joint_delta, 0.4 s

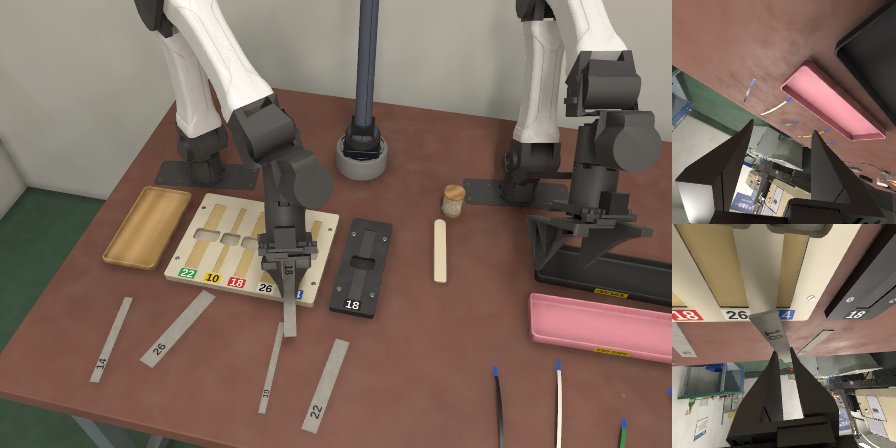R joints 42 1 124 22 111 26, 354 -92 56, 62 8 -78, -16 99 -2, 17. L joints -6 -31 133 39 86 16, 316 302 122, 62 -1 -78, -28 93 -23, 75. Camera 838 23 767, -66 -6 -75, -9 100 0

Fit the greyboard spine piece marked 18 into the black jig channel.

R679572399647642778497
